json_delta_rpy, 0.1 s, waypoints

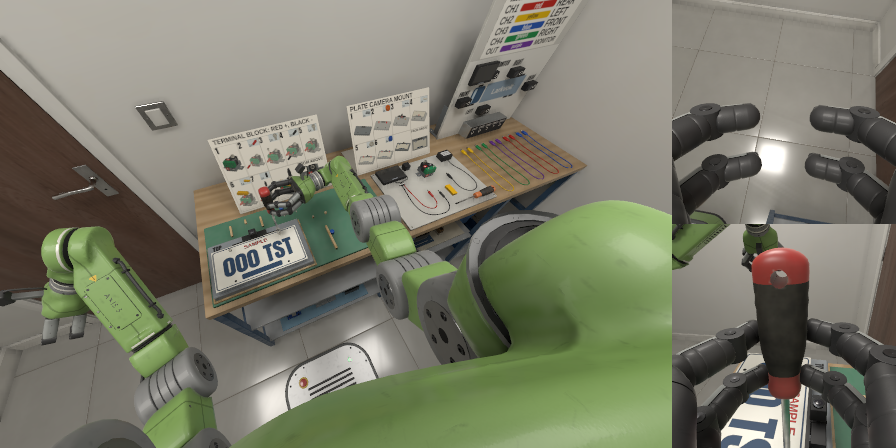R 586 -14 224, -18 98 -5, 98 18 0, 25, tips 18 -20 147, 18 20 147, -18 17 145, -18 -17 147. L 435 499 216, -10 70 -71, 99 15 0, 30, tips 18 23 130, 18 -23 131, -18 -23 130, -18 23 130. Base. Camera 100 -28 759, 52 -22 -82, -39 -92 0

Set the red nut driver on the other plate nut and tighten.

{"right": {"position": {"x": 0.3, "y": -0.2, "z": -4.7}, "rotation": {"roll": 0.0, "pitch": -0.1, "yaw": -0.8}, "grip": 0.08, "thumb": {"thumb_x": 0.2, "thumb_y": 27.9, "thumb_z": -13.0}, "index": {"index_x": 1.0, "index_y": -39.0, "index_z": -22.0}, "middle": {"middle_x": 1.0, "middle_y": -36.0, "middle_z": -21.0}, "ring": {"ring_x": 1.0, "ring_y": 36.0, "ring_z": -19.0}}, "left": {"position": {"x": 0.2, "y": 0.1, "z": -0.2}, "rotation": {"roll": -0.4, "pitch": 0.2, "yaw": -0.5}, "grip": 0.23, "thumb": {"thumb_x": 0.0, "thumb_y": -0.1, "thumb_z": 0.0}, "index": {"index_x": 0.0, "index_y": -0.3, "index_z": -0.7}, "middle": {"middle_x": 0.0, "middle_y": -0.1, "middle_z": -0.1}, "ring": {"ring_x": 0.0, "ring_y": -0.1, "ring_z": -0.1}}, "base": {"forward": 0.4, "left": 0.2, "turn_left": 0.0}}
